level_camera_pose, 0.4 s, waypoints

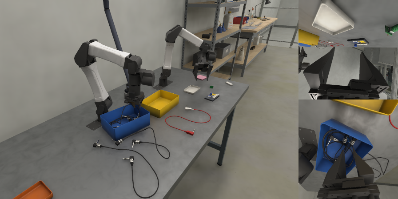R -72 522 876, -5 100 -8, 97 3 -24, 26. L 371 541 1276, -5 63 -78, 100 3 -4, 75. Camera 1474, -1 48 88, 100 1 0
R482630469495600492597503476026 L593635569495563422600503496075

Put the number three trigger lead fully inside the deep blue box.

R483632469498600496596501472023 L593635569495562422600503497075
